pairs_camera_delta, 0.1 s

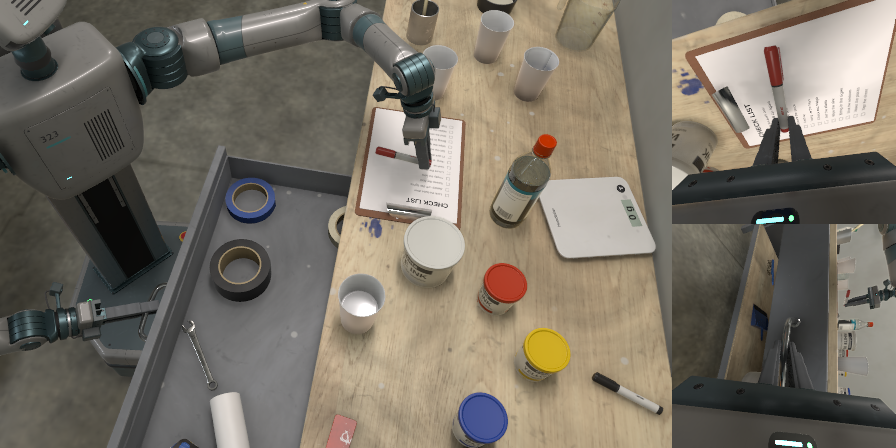R -429 196 1292, 85 -10 52, 44 -40 -80, 13. L 213 -153 1318, 22 58 78, 26 -81 53, 16. Camera 1271, 4 -53 -85

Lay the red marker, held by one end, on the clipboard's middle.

R: position x=+0 y=+0 z=-2 rotation rx=-0.8 ry=-0.3 rz=-0.3 grip=-13 | L: position x=+28 y=-9 z=+28 rotation rx=+0.5 ry=-0.2 rz=-0.5 grip=-16
